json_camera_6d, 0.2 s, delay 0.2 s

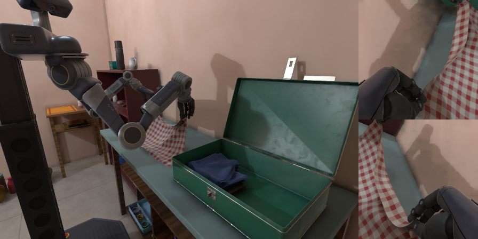R 21 -13 962, 5 92 40, 15 -40 91, 0, tips 16 47 121, 26 53 125, 4 54 125, -13 47 122, -28 50 109. L -195 -90 1257, 16 95 25, -97 11 22, 0, tips 15 -51 120, 22 -55 125, 4 -52 124, -13 -49 121, -28 -51 109. Base. Camera 450, -3 -96 -28
{"right": {"position": [0.021, -0.013, 0.962], "rotation": [-0.988, -0.016, 0.151, 0.145, -0.400, 0.905], "gripper": 0.000, "thumb": [0.016, 0.047, 0.121], "index": [0.026, 0.053, 0.125], "middle": [0.004, 0.054, 0.125], "ring": [-0.013, 0.047, 0.122], "little": [-0.028, 0.050, 0.109]}, "left": {"position": [-0.195, -0.090, 1.257], "rotation": [-0.183, 0.279, -0.943, -0.970, 0.107, 0.220], "gripper": 0.000, "thumb": [0.015, -0.051, 0.120], "index": [0.022, -0.055, 0.125], "middle": [0.004, -0.052, 0.124], "ring": [-0.013, -0.049, 0.121], "little": [-0.028, -0.051, 0.109]}, "base": [0.000, 0.000, 0.000]}

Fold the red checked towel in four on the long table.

{"right": {"position": [0.057, 0.004, 0.993], "rotation": [-0.988, -0.008, 0.152, 0.145, -0.362, 0.921], "gripper": 0.000, "thumb": [0.018, 0.067, 0.111], "index": [0.020, 0.038, 0.119], "middle": [0.005, 0.046, 0.121], "ring": [-0.013, 0.047, 0.122], "little": [-0.028, 0.050, 0.109]}, "left": {"position": [-0.159, -0.075, 1.287], "rotation": [-0.185, 0.281, -0.942, -0.976, 0.063, 0.211], "gripper": 0.000, "thumb": [0.018, -0.067, 0.112], "index": [0.020, -0.040, 0.119], "middle": [0.005, -0.046, 0.121], "ring": [-0.013, -0.049, 0.121], "little": [-0.028, -0.051, 0.109]}, "base": [0.000, 0.000, 0.000]}
